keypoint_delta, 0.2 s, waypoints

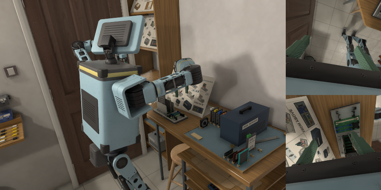R 211 605 1397, 0 100 0, -86 0 -52, 83. L -215 442 1671, 0 100 0, 58 0 -82, 110. Base. Camera 791, -4 39 92, 99 12 0

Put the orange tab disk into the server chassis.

R539501465500499499499499499 L500500500500500500500500500 B500500500
